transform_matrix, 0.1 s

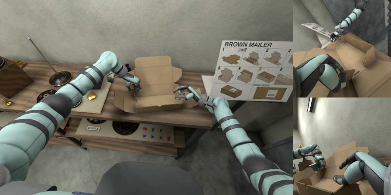R 508 -98 69, -20 95 -25, 92 27 30, 12, tips 13 22 104, 13 57 106, 5 37 62. L 521 120 49, -22 -5 -97, -19 98 -1, 0, tips 15 -31 90, 16 -43 92, 6 -37 56. Base. Head 6 50. Camera 101 8 579, 59 7 -81, 10 -99 -1
right matrix: -0.352 0.915 -0.196 0.508 0.167 0.267 0.949 -0.098 0.921 0.301 -0.246 0.069; gripper: 0.012; thumb: 0.013 0.022 0.104; index: 0.013 0.057 0.106; middle: 0.005 0.037 0.062
left matrix: -0.956 -0.192 -0.220 0.521 -0.186 0.981 -0.049 0.120 0.226 -0.006 -0.974 0.049; gripper: 0.000; thumb: 0.015 -0.031 0.090; index: 0.016 -0.043 0.092; middle: 0.006 -0.037 0.056
base: 0.000 0.000 0.000
head: 0.105 0.872

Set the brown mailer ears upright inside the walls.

right matrix: -0.357 0.915 -0.189 0.506 0.153 0.258 0.954 -0.097 0.921 0.312 -0.232 0.063; gripper: 0.018; thumb: 0.006 0.016 0.104; index: 0.014 0.057 0.106; middle: 0.005 0.036 0.063
left matrix: -0.973 -0.192 -0.131 0.516 -0.191 0.981 -0.021 0.118 0.133 0.004 -0.991 0.048; thumb: 0.017 -0.044 0.083; index: 0.019 -0.031 0.083; middle: 0.005 -0.037 0.055
